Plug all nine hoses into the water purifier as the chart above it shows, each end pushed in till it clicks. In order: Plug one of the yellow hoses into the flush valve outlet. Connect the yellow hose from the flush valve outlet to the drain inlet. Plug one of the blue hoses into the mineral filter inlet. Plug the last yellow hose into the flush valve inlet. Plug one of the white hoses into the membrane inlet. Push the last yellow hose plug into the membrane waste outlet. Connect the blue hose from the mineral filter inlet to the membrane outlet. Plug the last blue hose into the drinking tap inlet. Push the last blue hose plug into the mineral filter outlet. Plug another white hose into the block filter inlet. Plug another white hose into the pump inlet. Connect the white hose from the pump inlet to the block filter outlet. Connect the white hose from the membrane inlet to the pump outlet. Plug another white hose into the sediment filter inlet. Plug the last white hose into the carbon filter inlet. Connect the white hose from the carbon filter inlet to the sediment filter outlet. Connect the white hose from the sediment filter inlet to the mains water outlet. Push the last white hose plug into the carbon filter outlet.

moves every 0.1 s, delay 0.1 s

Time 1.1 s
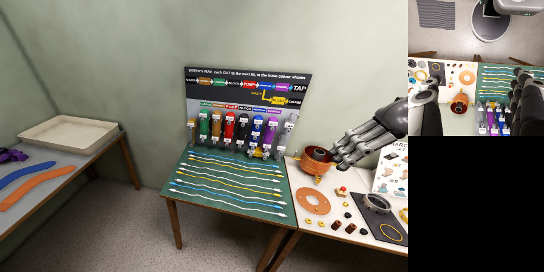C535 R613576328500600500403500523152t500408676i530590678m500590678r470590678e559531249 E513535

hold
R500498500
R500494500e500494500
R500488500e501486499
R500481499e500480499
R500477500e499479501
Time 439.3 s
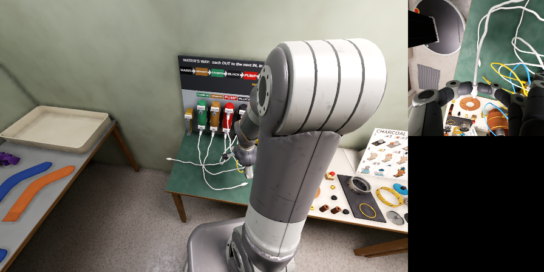C548 R548674356515599504486498599007t500481656i530622660m500512660r470626656e530529292 E492548

R478486535502482502500
R478487536502482501500
R478489536502482501500
R478491537502482502500
R478491537502482503500
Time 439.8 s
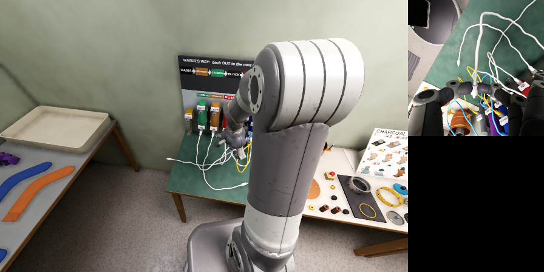C548 R536667376510599511452495588007t500481656i530622660m500512660r470626656e529530296 E492548

R479491537502482503500
R479492536502483502500
R479493536502483502500
R480493535502482503500
R481494535502482503500
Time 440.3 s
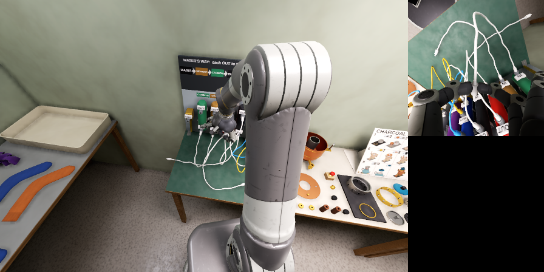C548 R524663396501599516426490567007t500481656i530622660m500512660r470626656e528534306 E492548

R482496535502482503500
R484499535501482503500
R486503534501483503500
R489506533501483503500
R492509534501482503500
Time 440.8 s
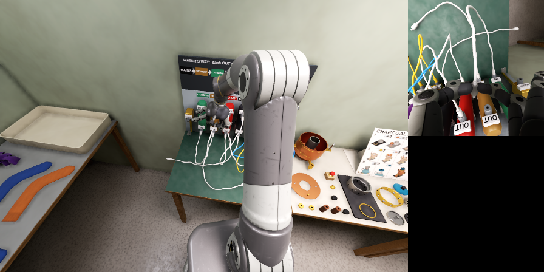C548 R514662415491598516408486538007t500481656i530622660m500512660r470626656e531541319 E492548

R495512534501484502500
R499512528501490502500
R501508519
R502504511
R500501505501500500500
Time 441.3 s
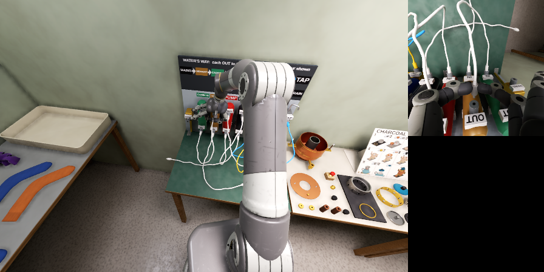C548 R513667430485598514403483519007t500481656i530622660m500512660r470626656e534553333 E492548

R500501502
hold
hold
hold
R501498504
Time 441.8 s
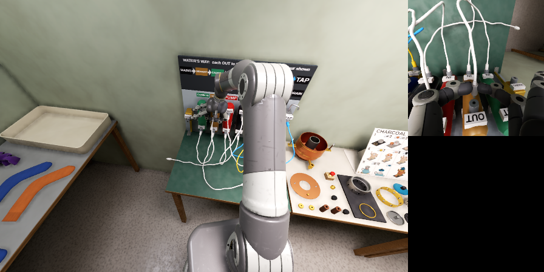C548 R513668431485598515403483519007t500481656i530622660m500512660r470626656e534554334 E492548

R502496507
R503498508
R502500507501499500500
R501501505
R500502504500500500500
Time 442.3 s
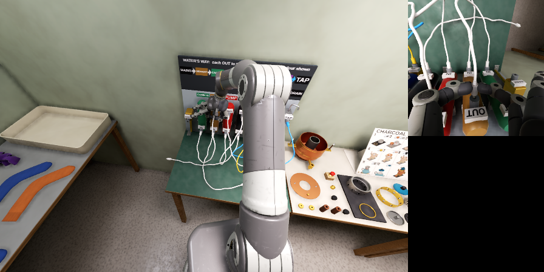C548 R514667434485598515403483518007t500481656i530622660m500512660r470626656e535555336 E492548

R500502503
R500502503
R500500502
R500499502
hold
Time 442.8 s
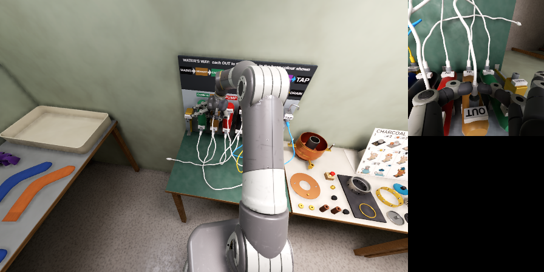C548 R514668436485598515403483518007t500481656i530622660m500512660r470626656e535557337 E492548

hold
hold
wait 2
R501500501
R501500502
R501499504
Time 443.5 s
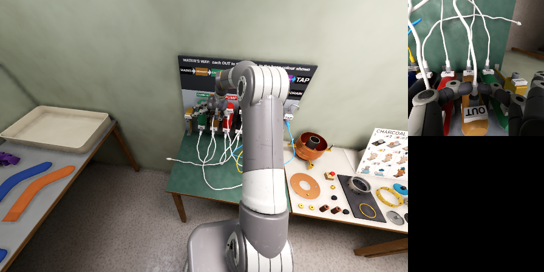C548 R514668436485598515403483518007t500481656i530622660m500512660r470626656e535557338 E492548

R502499505
R503500506
R503500507
hold
hold
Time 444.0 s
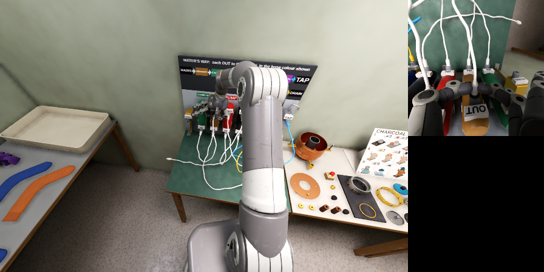C548 R514668438485598515403482518007t500481656i530622660m500512660r470626656e535558339 E492548

hold
R501500502t500506497i500504497m500490494
R500500500501500499500t500502499i500501499m500496498
R500502497505500499500t500499500i500499501m500501500
R499504495510501498500t500498500m500502500
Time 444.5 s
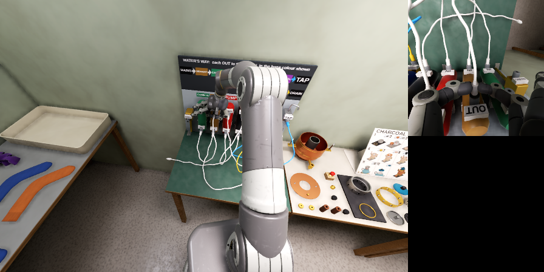C548 R514668437486598517403483518008t500481656i530623658m500513660r470626656e535558338 E492548

R499505492512501498500t500497500m500503500
R499505491511501498500t500495500m500503500
R499503495507501499500t500494501i500501499m500507500r500499501
R500501499t500498501i500502498
Rt500500501m500503500
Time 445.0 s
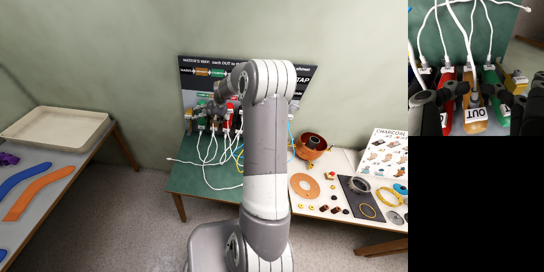C548 R514670435489594533403483517020t500476657i530622660m500519660r470626656e533550331 E492548

Ri500503497m500501500
Ri500504496
hold
Ri500505496
hold
Rt500505501i500502498m500495500
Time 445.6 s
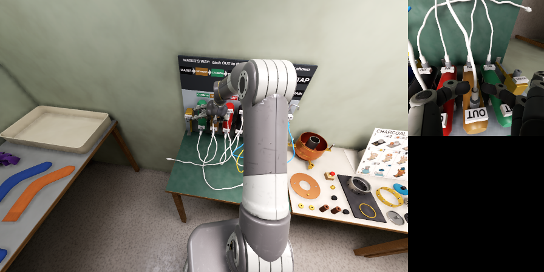C548 R514670435489594533403483517021t500476657i530622659m500521660r470625657e533550331 E492548

hold
Rt500505500m500495500
Rt500504500m500495500
Rt500503500m500496500
Rt500499499m500499499
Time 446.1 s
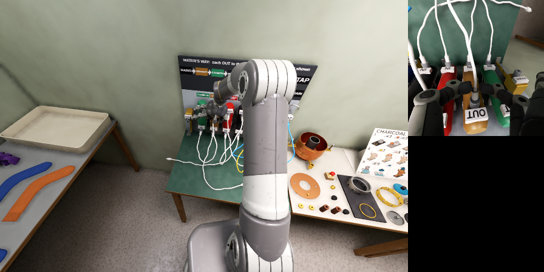C548 R514670435489594533403483517011t500481658i530624657m500515660r470625657e533550331 E492548

Rt500504497i500497502m500492495r500497502
Rt500507495i500493506m500488492r500493506
R500499501t500506496i500492506m500490494r500493506
R501498503t500507497i500492506m500490496r500492506
R502498505i500492506m500490496r500492506
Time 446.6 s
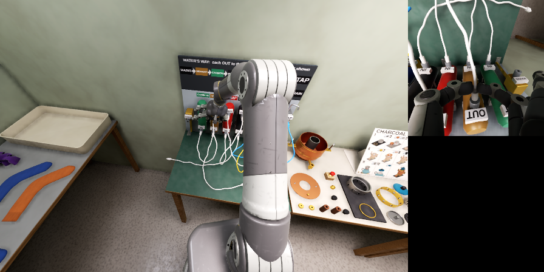C548 R514670435489594533403483517004t500483656i530618662m500510658r470620661e533550331 E492548

R503498508t500508497i500492505m500488495r500492506
R505498511t500509496i500492505m500487494r500492505
R506498513i500492505r500492505
R506499515i500492505r500492505
R507498515i500492505r500492505
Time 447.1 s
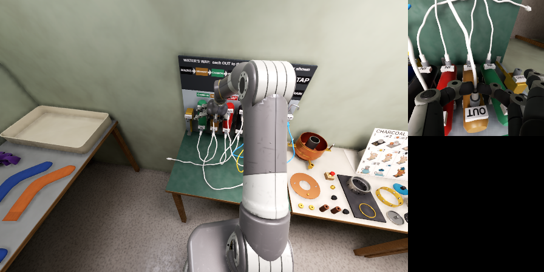C548 R515670437489594532403483517003t500484657i530606670m500510658r470607670e534551333 E492548

R508497517t500507497i500492504m500489495r500493504
hold
R507498513t500506498i500496502m500490496r500496502
R504498506
R501498500i500498501
